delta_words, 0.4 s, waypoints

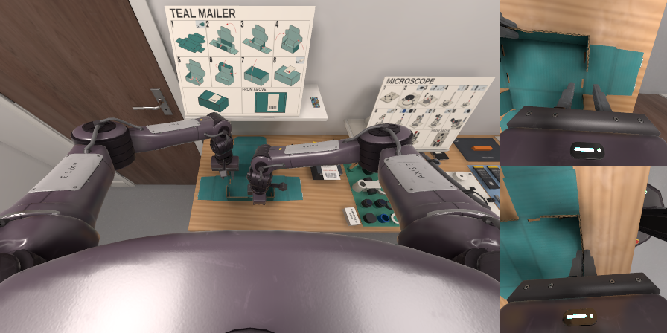R 34 706 247, -1 100 1, 0 1 -100, 3. L -102 686 340, 0 99 -13, -100 0 0, 35. Base. Head 0 60. Camera 771, 0 87 50, 100 0 0

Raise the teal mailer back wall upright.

R down 3 near 2 tipnear 1 close 2 L left 1 down 22 away 85 tipaway 21 B500500500 E500500
